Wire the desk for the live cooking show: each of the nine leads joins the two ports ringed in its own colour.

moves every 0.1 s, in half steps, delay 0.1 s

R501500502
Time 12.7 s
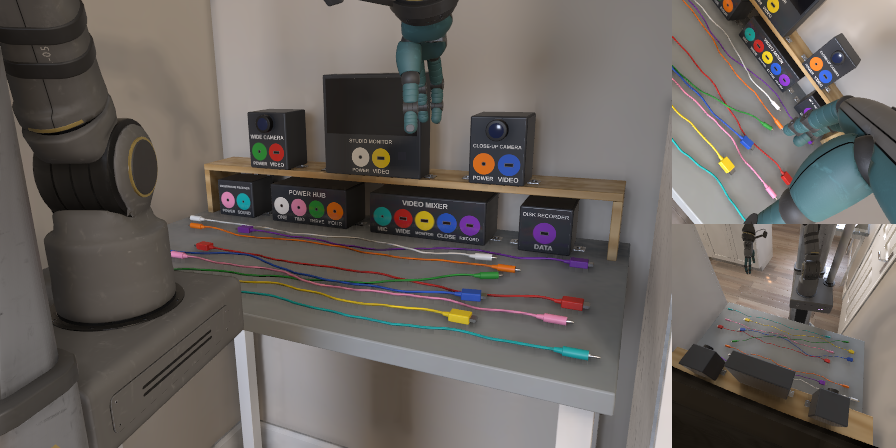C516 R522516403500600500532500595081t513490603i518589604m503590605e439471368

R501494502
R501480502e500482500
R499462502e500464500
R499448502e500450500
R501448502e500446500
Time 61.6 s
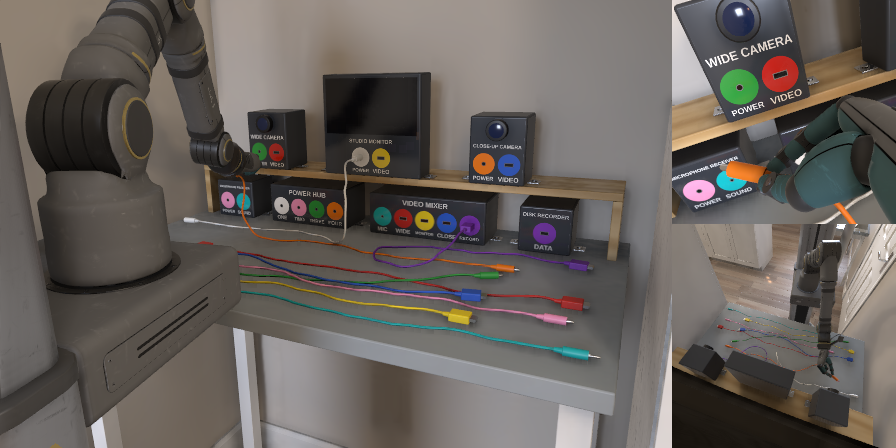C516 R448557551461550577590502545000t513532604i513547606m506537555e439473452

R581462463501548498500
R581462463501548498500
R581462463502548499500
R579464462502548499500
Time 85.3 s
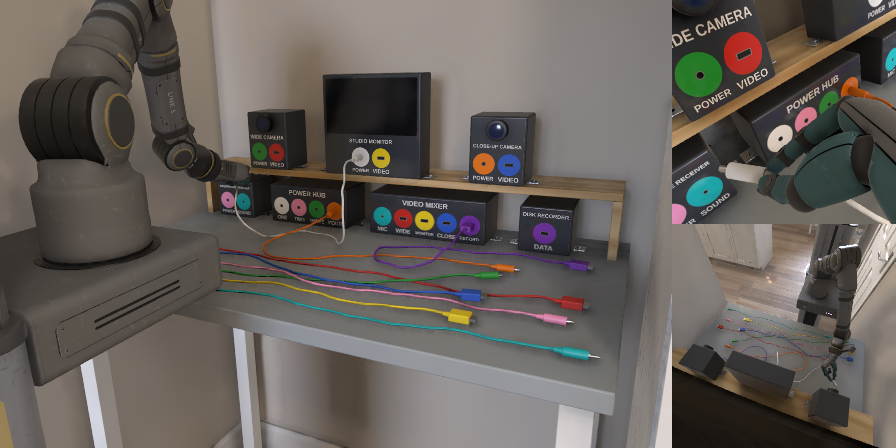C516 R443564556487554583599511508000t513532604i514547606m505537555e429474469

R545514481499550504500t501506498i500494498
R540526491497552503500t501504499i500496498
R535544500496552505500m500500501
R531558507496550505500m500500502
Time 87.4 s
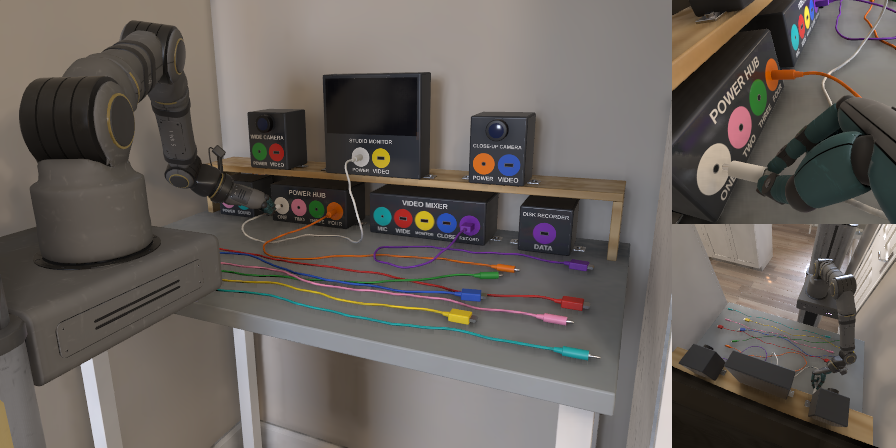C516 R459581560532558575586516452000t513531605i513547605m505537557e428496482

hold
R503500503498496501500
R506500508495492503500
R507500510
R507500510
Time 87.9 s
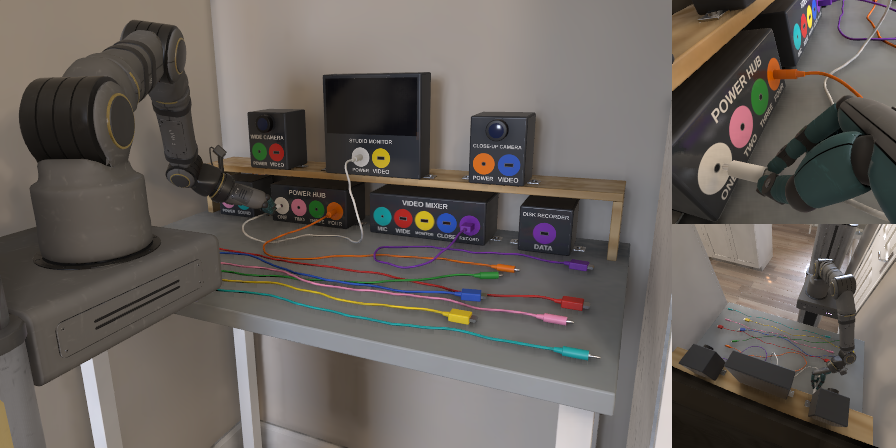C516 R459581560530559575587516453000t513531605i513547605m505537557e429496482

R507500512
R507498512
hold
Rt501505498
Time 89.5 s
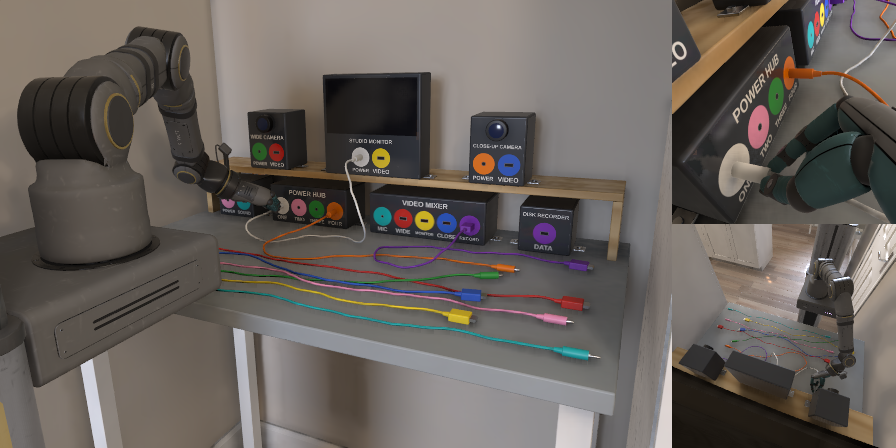C516 R461580564528560575587516454000t510532604i513549606m505537557e430498482

R499502498t504506499i502490497
R498502493t505508498i502489496
R498502493t504509497i502488496m500500499
hold
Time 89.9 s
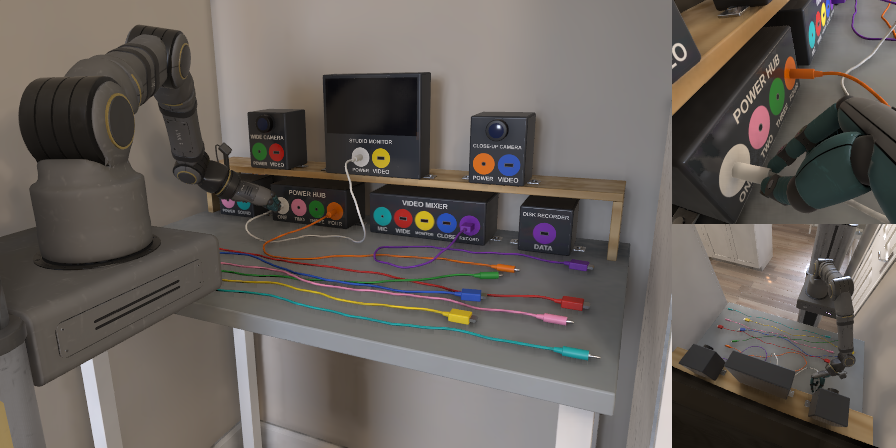C516 R461580564528560575588516455000t512532604i514548606m505537557e430497482

Rt500507498i501493498
hold
Rt500506498i501494498
Rt500506498m500500499
Rt500505498i501495498
R501498498t500502500i500498500m500500499
R499498496t500499500i500501500m500500501
R497496495t500499500i500501500m500500501
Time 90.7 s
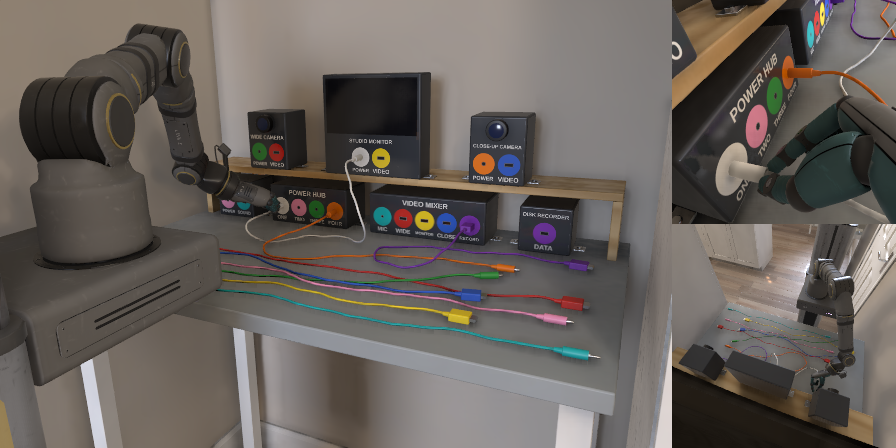C516 R461580564528559575588516455000t513531605i514548606m506537555e430497482

R496490491t500498500i500502500
R490466476t500497500i500503500
R484440460498498499500t500494500i499505500m500500501
R491420450490494497500t500494500i499505500m500500502
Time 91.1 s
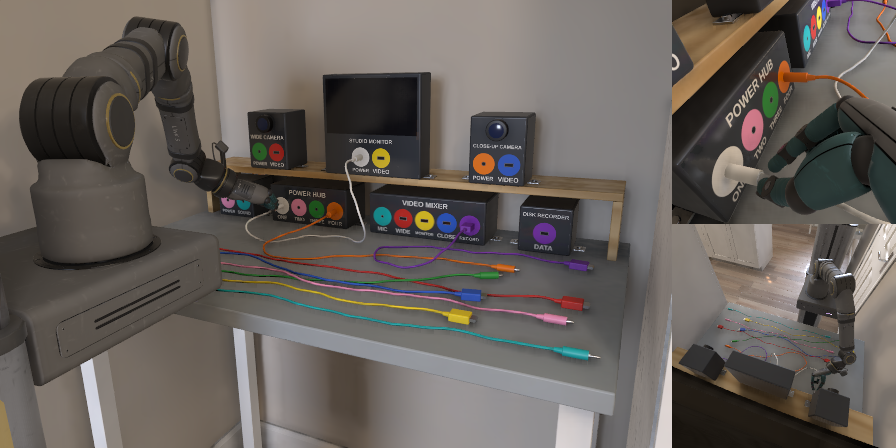C516 R459576560528560575588516455004t512528605i513551606m506537556e430491480

R504410449481488495500m500501503
R522406452472482490500m500500502
R533406455466476488500m500500502
R541408458462472487500
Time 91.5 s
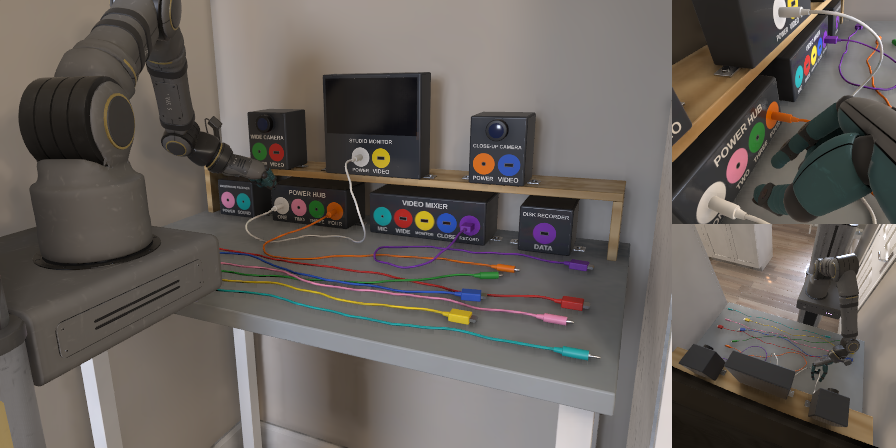C516 R460563553524566571592508461010t512524605i513555606m506538559e431480474

R542412460462472487500m500500502
R544420463460472487500
R546428463460472487500
R547440466460472487500m500500501
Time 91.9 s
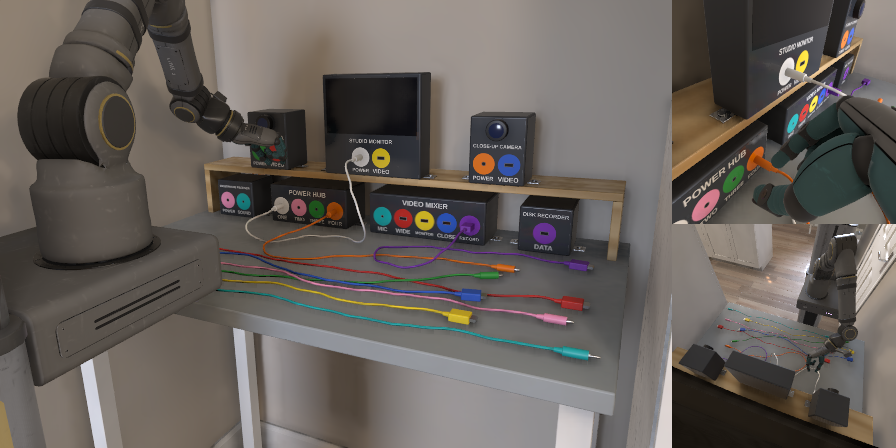C516 R468548545519581556597492478010t512524605i513555606m506537561e434466461

R549452466460472487500
R551466467460472487500
R552476469460472487500m500499501
R554488470460470487500
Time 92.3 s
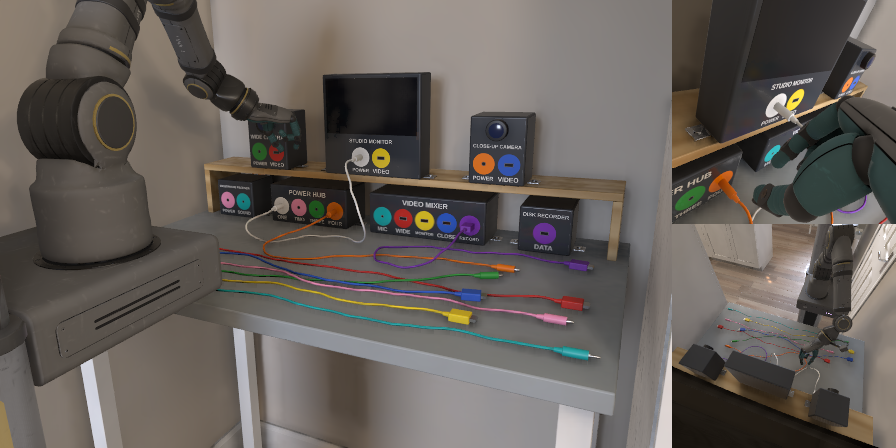C516 R475542540518589542598483495010t512524605i513555606m506537562e435462455

R556494472460470487500
R556498472460470487500
R556498472460472487500
R556498472462472487500
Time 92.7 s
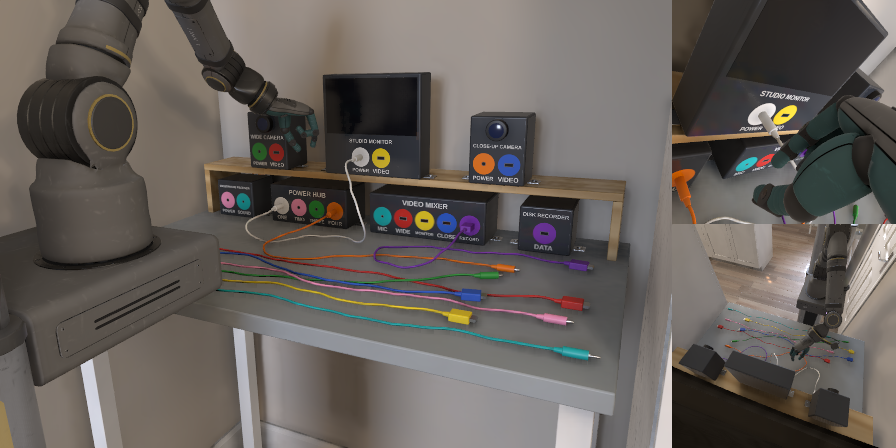C516 R485541534520596521595476519010t512524605i513555606m506536562e438461452

R556498472462472487500
R556498472462472487500
R556500470460472487500
R554500470460470487500
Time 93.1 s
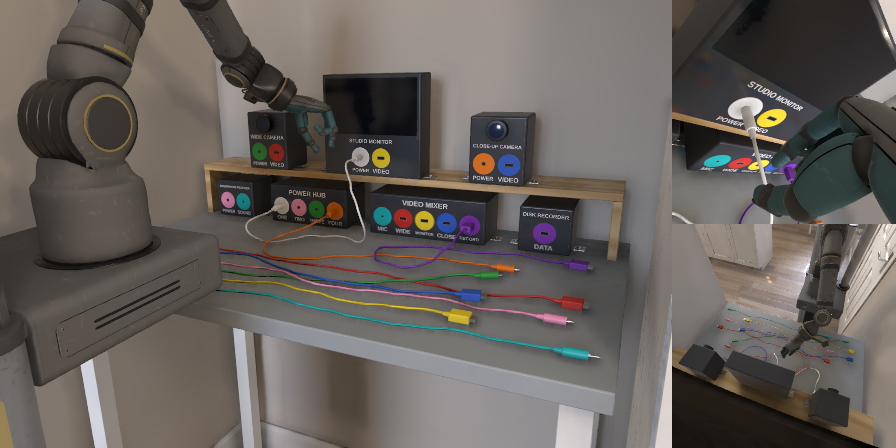C516 R494541529526597503588475540010t512524605i513555606m506536562e441461450

R554500472460470487500
R554500472461470485500
R554502472461472485500
R554504470460472487500
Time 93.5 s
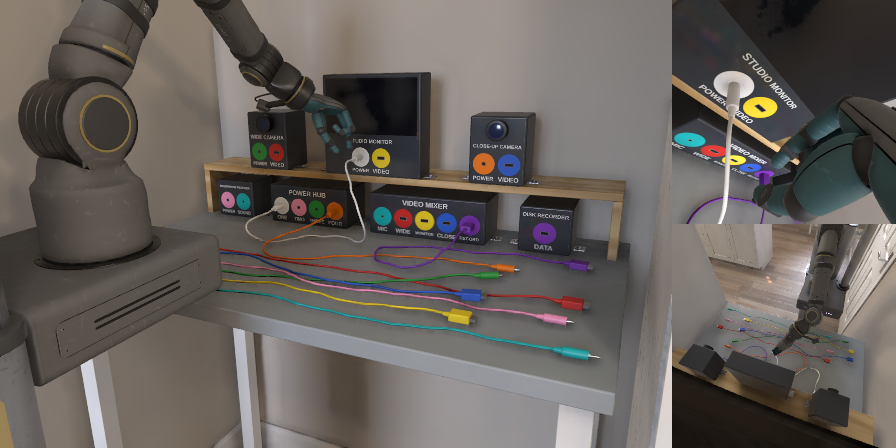C516 R503541523535593487578479560010t512524605i513555606m506536562e443461450

R553504467462472487500
R555506466462472487500
R553506465462470487500
R556508464460472487500
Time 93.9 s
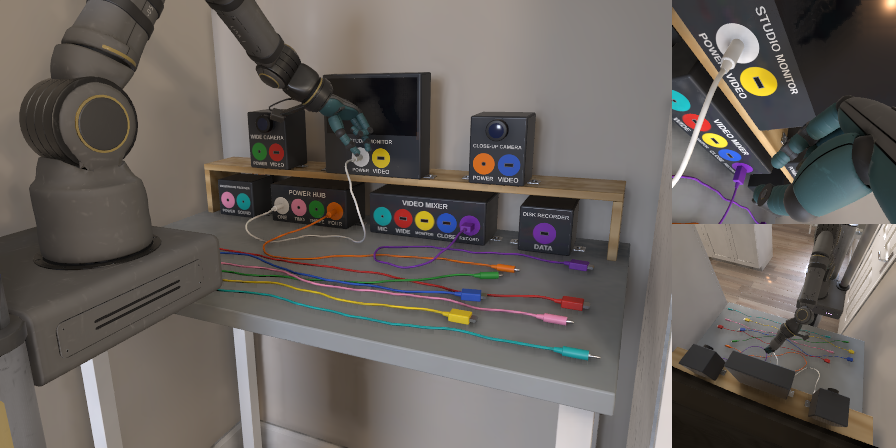C516 R513542517545585473565489575010t512524605i513555606m506536562e446462449

R553508465462472487500
R546508469468476489500
R534506476476482491500
R522504481483488493500
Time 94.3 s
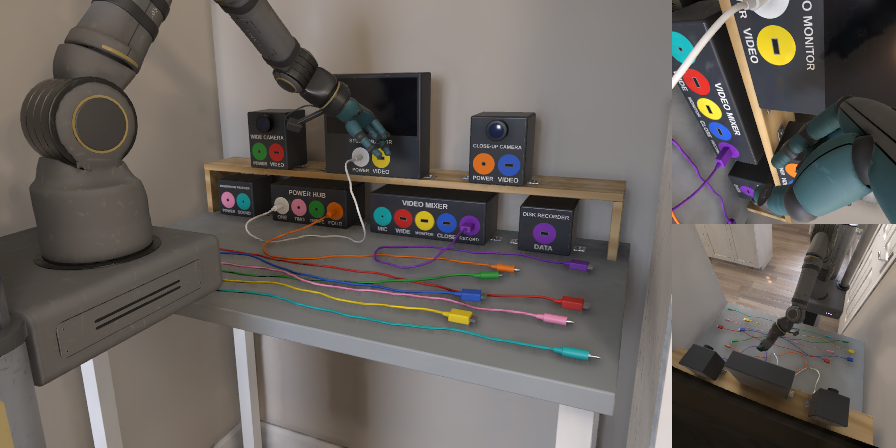C516 R520543512554577465554500584010t512524605i513555606m506536562e448463449

R513502489
R508500494494496498500
R502500499
hold
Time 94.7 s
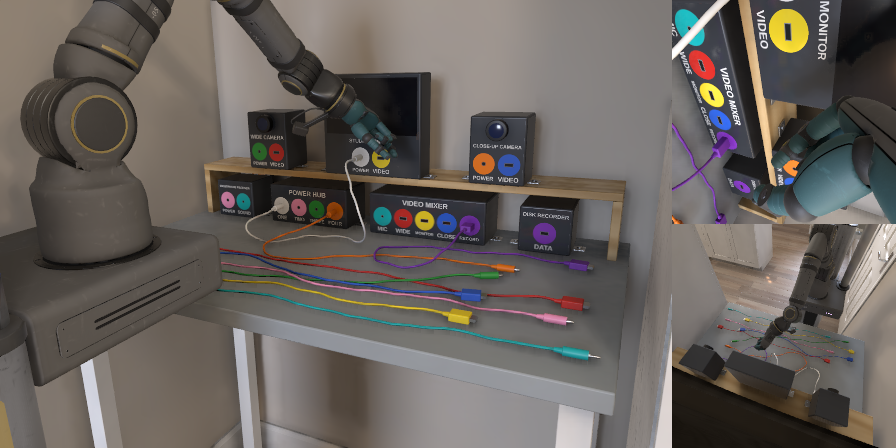C516 R523543510557573463551504586010t512524605i513555606m506536562e449463449

hold
hold
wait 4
B500496500
B499486500
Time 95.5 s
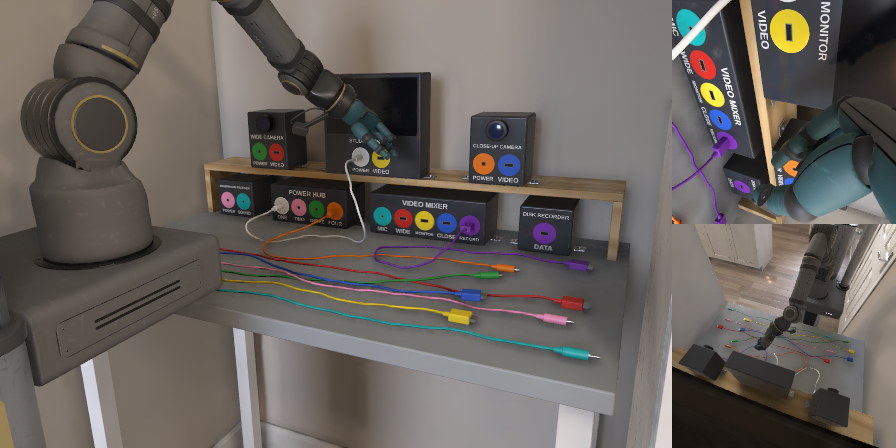C516 R523543511558573463551504586010t512524605i513555606m506536562e449463449

B498472500
B496459500
B496448500
R502500499 B495442500
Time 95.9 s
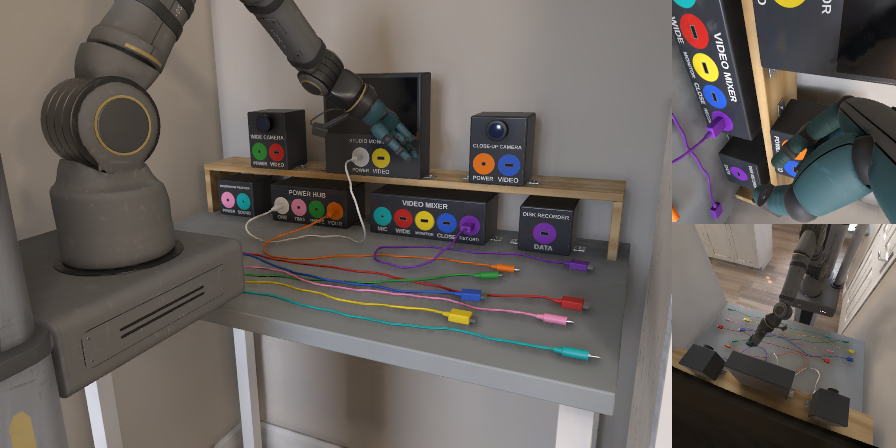C516 R534543503558573463551504586010t512524605i513555606m506536562e458463443

B495440500
B495442500
B496448500
B497458500
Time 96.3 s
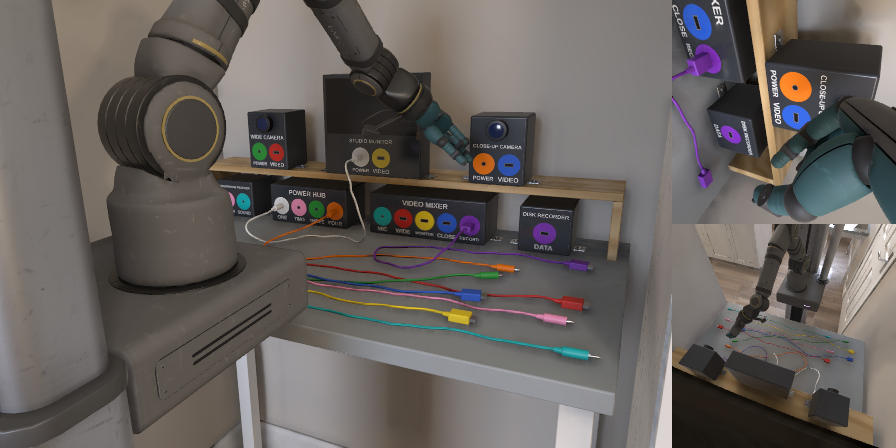C516 R556543490557573463551504586010t512524605i513555606m506536562e479463430

B498471500
B499486500
hold
hold
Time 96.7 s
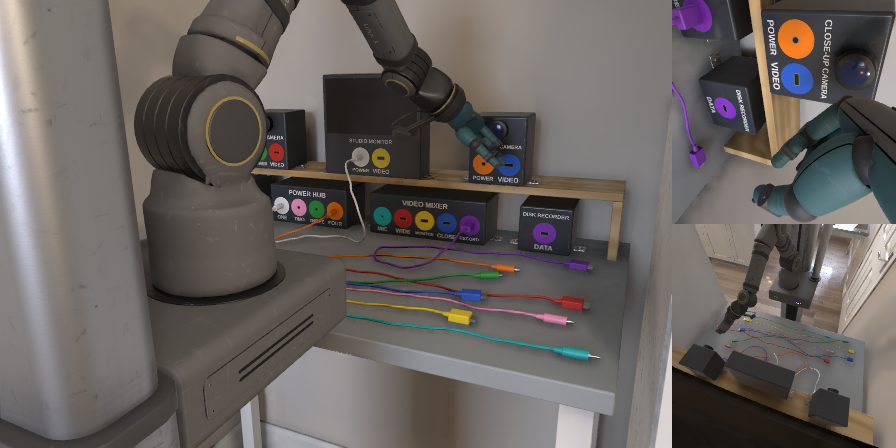C516 R565543484557573463551504586010t512524605i513555606m506536562e491463422

hold
hold
hold
hold
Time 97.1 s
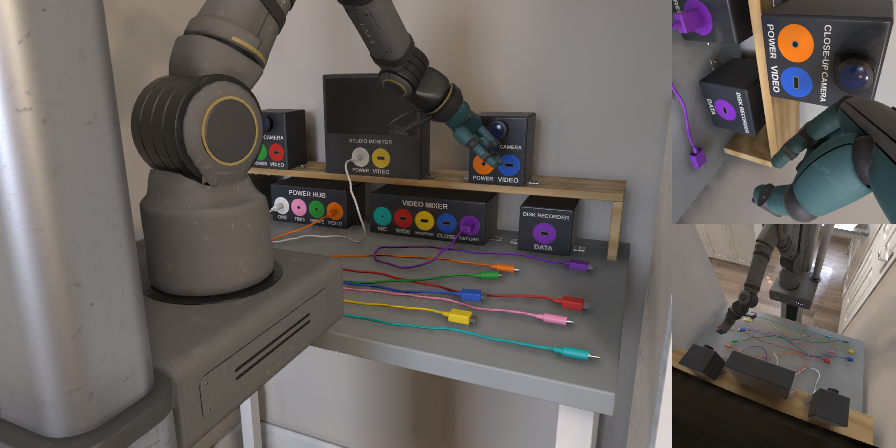C516 R564543484558573463551504586010t512524605i513555606m506536562e490463423

R501532502
R501564502
R501590504
R501598504
